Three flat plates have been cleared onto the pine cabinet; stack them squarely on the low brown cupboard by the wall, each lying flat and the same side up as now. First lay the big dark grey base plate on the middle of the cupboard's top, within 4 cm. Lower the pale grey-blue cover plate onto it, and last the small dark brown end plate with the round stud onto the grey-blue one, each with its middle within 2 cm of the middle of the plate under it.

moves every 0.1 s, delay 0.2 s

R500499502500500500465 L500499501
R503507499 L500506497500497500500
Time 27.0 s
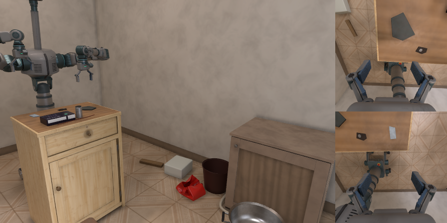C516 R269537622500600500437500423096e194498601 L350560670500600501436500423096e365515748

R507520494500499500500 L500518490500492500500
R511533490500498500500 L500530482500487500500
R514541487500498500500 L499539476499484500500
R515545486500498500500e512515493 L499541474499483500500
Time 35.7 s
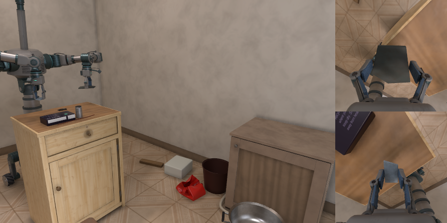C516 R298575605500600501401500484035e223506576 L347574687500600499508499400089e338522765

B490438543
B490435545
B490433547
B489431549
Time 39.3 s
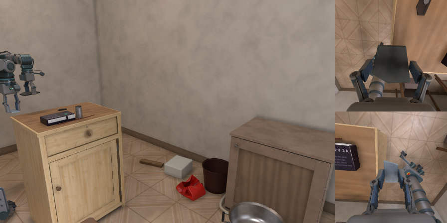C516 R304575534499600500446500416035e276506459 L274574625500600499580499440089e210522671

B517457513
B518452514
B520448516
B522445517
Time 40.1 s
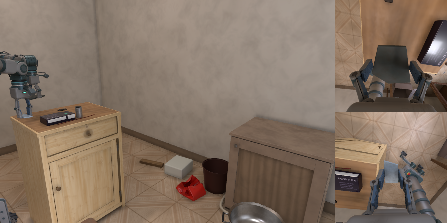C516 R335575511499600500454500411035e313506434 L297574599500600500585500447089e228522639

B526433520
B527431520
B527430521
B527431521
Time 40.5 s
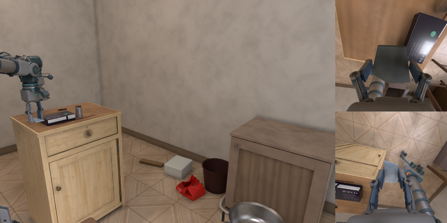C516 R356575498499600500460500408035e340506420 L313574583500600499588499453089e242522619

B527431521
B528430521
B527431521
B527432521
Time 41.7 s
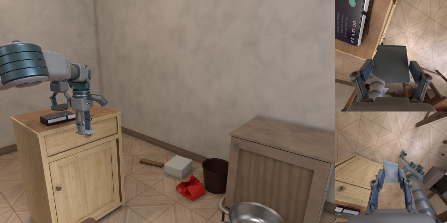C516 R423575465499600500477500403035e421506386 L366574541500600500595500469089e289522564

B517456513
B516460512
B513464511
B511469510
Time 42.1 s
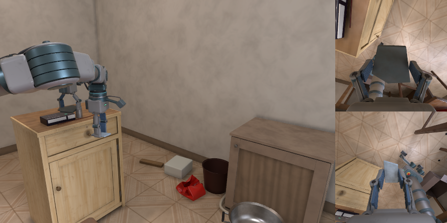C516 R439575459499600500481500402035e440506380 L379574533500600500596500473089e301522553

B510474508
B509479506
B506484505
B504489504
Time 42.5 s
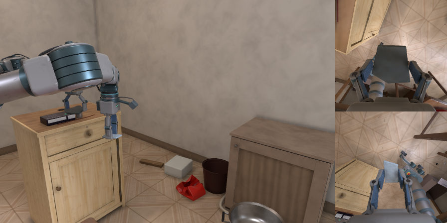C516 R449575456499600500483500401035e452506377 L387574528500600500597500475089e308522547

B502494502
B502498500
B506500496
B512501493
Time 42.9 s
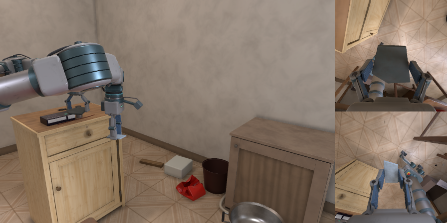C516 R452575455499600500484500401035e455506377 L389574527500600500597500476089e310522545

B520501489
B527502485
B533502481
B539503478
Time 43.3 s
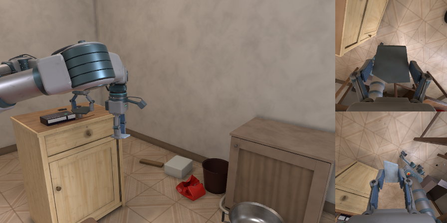C516 R459575457499600500481500402035e460506378 L398574531501600500596499473089e321522551

B545503475
B550504472
B555504469
B561504466
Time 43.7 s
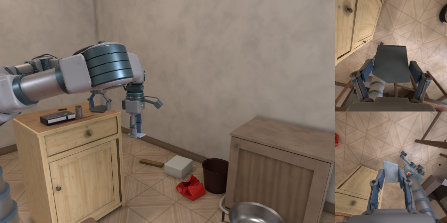C516 R475575460499600500474500404035e470506381 L420574538500600500594499466089e345522564

B564503464
B567503462
B570504461
B572504460
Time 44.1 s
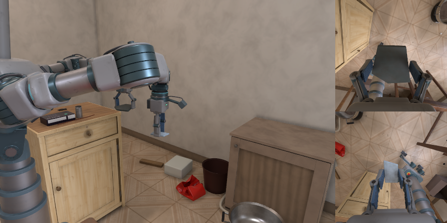C516 R500575463499600500463500407035e486506384 L454574546500600499590499456089e381522580

B572504459
B573504459
B572504459
B571503460
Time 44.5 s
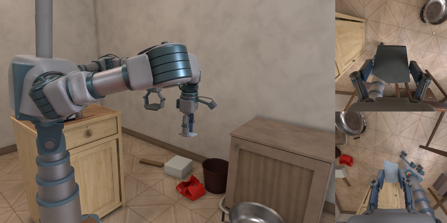C516 R528575462499600500452500412035e505506386 L493574551500600499584500445089e425522593

B571503460
B567504462
B564504464
B561503466
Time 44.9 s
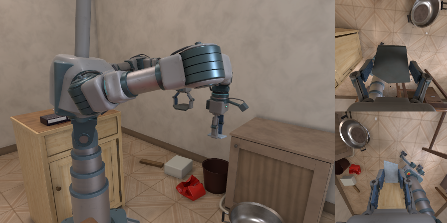C516 R556575458499600500442500418035e524506385 L531575550500600499577500436089e469522600

B558503467
B552503470
B547503473
B542503477
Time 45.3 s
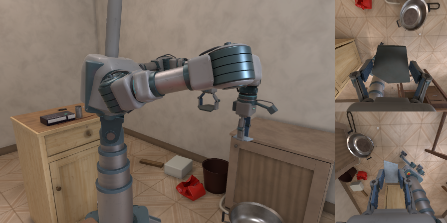C516 R578575452499600500434500425035e538506383 L562575547500600499570500428089e505522602

B535503480
B529502483
B522502487
B516501491
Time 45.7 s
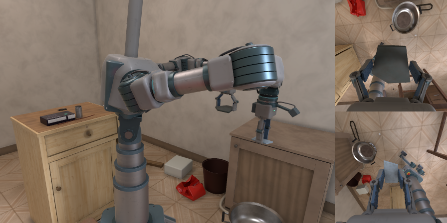C516 R591575448499600500430500429035e548506381 L582575543500600499565500424089e528522602

B509501495
hold
hold
hold
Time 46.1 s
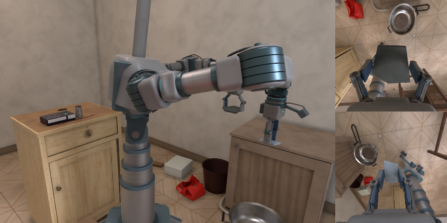C516 R595575446499600501428500430035e551506380 L587574541500600500564500423089e535522602

hold
hold
hold
hold
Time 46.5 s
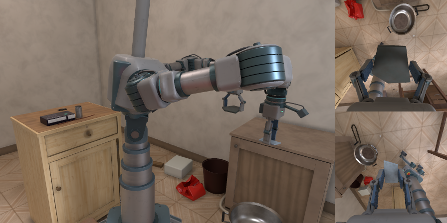C516 R595575446499600501428500430035e550506381 L587574541500600499564500423089e534522602

hold
B501504497
B504511492
B508520486
B511529481
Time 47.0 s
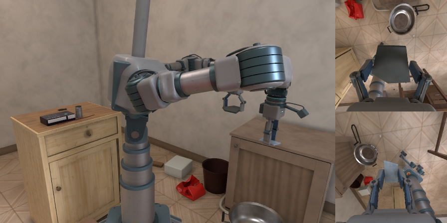C516 R595575446500600501428500431035e550506382 L588574541500600500563500422089e536522603

B514537475
B517544470
B520550465
B522555462
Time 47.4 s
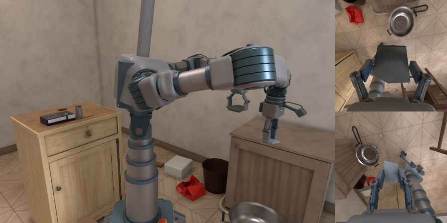C516 R597575453500600501423500436035e548506392 L597574548500600500557500418089e549523614

B523558459
B525561457
B526563456
B527565454
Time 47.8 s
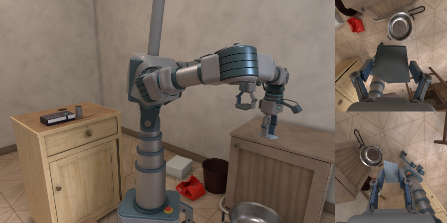C516 R601575463500600501416500446035e544506408 L612574558500600499547500412089e573522628

B526564455
B525563456
B524560459
B523556461
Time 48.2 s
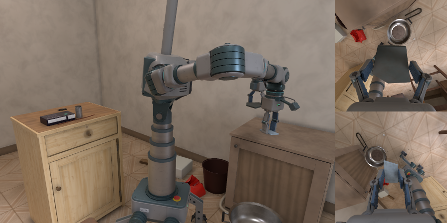C516 R607575473500600501409500458035e543506426 L631574566500600499535500406089e601522640

B521551464
B518544469
B515538473
B511530479
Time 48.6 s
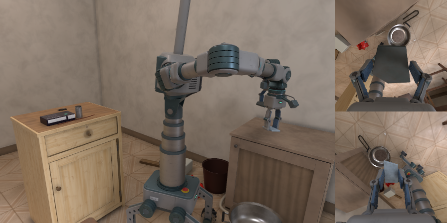C516 R613575482500600500405500468035e544506441 L647575571500600499524499403089e626522647

B508523485
B505514490
B502506495
hold
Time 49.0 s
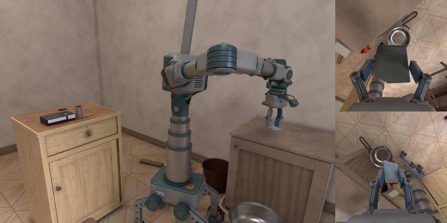C516 R615575485500600500404500473035e544506447 L654574572500600499519499402089e637522649

hold
hold
hold
hold
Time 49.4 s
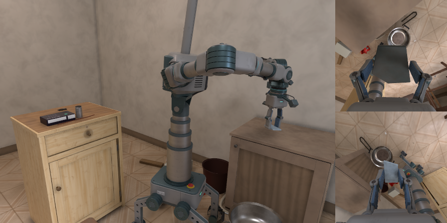C516 R615575484500600501404500473035e544506448 L654574571500600500519500402089e637522649

hold
hold
hold
hold
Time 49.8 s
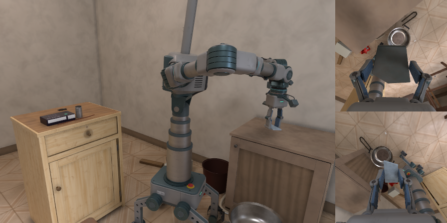C516 R615575484500600501404500473035e545506448 L654574572500600499519499402089e637522650

R499501500e503509499 L499501500e502509496
R499508501e504526495 L499507500e503524497
R499517501500500501500e505540492 L499516500500500501500e505538497
R499524500e505548492 L500524500e505546496
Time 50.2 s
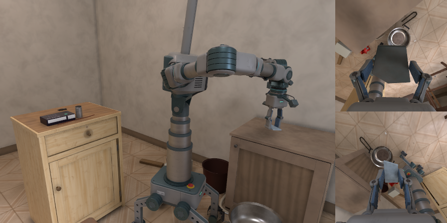C516 R615577484500600501404500473035e545511447 L654576571500600499519499402089e637527649

R499524500e505546493 L500525501e505544496
R500521500e505540495 L499520500e505538496
R499520501e505540495 L498519501e505537496
R499520501e505540495 L499520501e505537495
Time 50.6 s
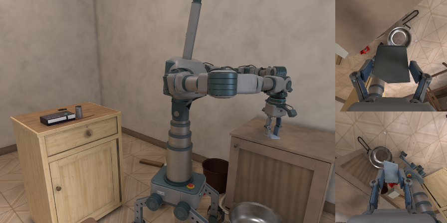C516 R615588484499600501404499473035e546529444 L654587571499600500519500402089e639545649

R499521501e505540496 L499521500e505538495
R499518501e505537496 L499518500e505536494
R499516500e506537497 L499516500e505535494
R499512501e506537497 L498512501e505535493
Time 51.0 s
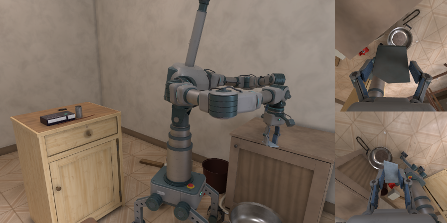C516 R615597484499600501404499473035e548546441 L654596571499600500519500402089e641561648

R499506501e506532498 Le504529492
R499499500500500499500e504518500 L499498500500500499500
R498497501
hold
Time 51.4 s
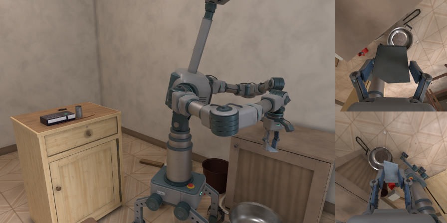C516 R615600484500600501404500473035e549558440 L654599571500600500519500402089e643571646

hold
hold
L510507511e498496509
L521514522e495489522
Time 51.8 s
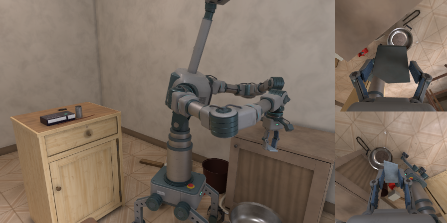C516 R615600484500600501404500473035e549558440 L654599571500600500519500402089e643571646

L530518530e493489526
L535520534e491497525
L536522535
L536523535
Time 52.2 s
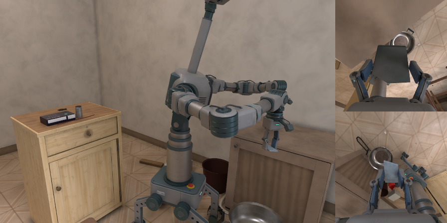C516 R615600484500600501404500473035e549558440 L666607583499600499519499402089e639568657

L536522535
L536522536
L535522535501500499500
L535522535
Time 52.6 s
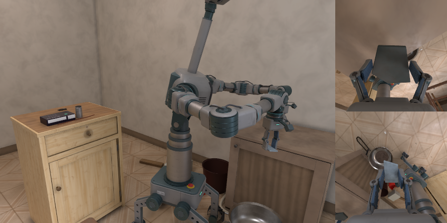C516 R615600484500600501404500473035e549558440 L682617598499600499519499402089e636570663

L536522534
L535522534
L535522534
L535521533
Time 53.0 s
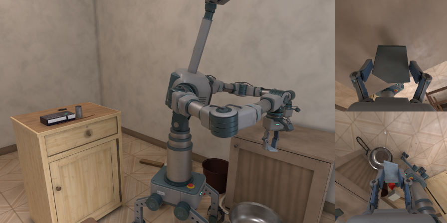C516 R615600484500600501404500473035e549558440 L698628613499600499519500402089e635573663

L530520529
L523518522501500499500
L513516513
L505515505
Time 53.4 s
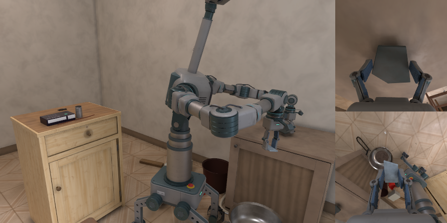C516 R615600484500600501404500473035e549558440 L711637625499600499519499402089e638575657

L500514500
L498512498
L498510498
hold
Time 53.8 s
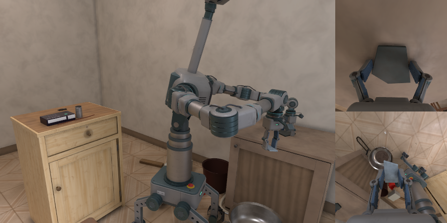C516 R615600484500600501404500473035e549558440 L713641627500600500519500402090e638577655

L498510499
hold
L498509499
L498506499
L498502499499500501510
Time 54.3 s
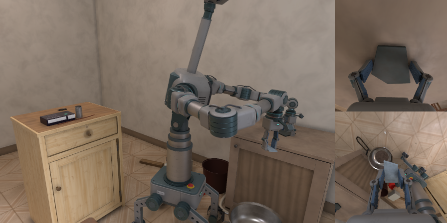C516 R615600484500600501404500473035e549558440 L713641627500600500519500402091e638578654

hold
L498501499
hold
L498497499
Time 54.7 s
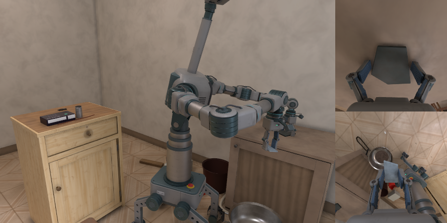C516 R615600484500600501404500473035e549558440 L713642627499600500519500402096e638578655

L498485499
R497499498 L497471500
R488498487 L492462507500504500500e498484513
R478499475 L485462515500509500500
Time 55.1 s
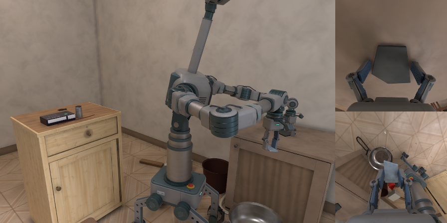C516 R615600484500600501404500473035e548558440 L713639627499600500519500402096e638576657

R470499464 L477463524500514500500
R466500459 L470465531500517500500
R465500457 L468466535500519500500
R465500457 L468467534499519501500
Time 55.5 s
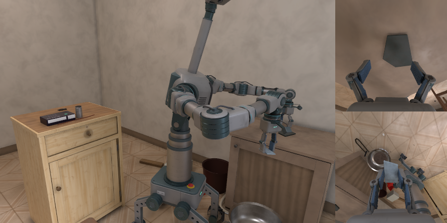C516 R606600473501600501404501473035e532559434 L706623635500600500504500400096e631569672

R465500456 L468468534500519501500
R465500456499500501500 L468467534500519501500
R464499457 L468467535500519501500
R464499457 L468466535500519501500
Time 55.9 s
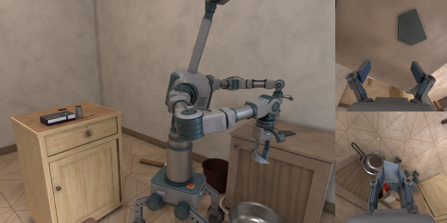C516 R591601454500600501404501473035e512558432 L692610650500600500476500403096e619562687

R465500457 L468467534500519501500
R466500456 L469467534500519501500
R465500456 L469467535500519501500
R465500457 L468466535500519501500
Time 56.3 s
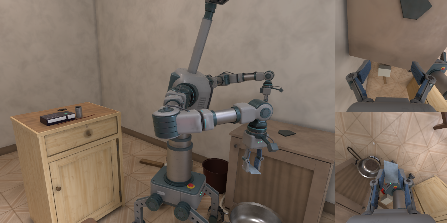C516 R576601435500600501404500473035e494557434 L679596664500600499450500413096e605556698

R465500458 L468467535500519501500
R467499459 L470468533500518501500
R472499466 L475473528500515501500e482496507
R479499475 L481480520500511500500e487501505
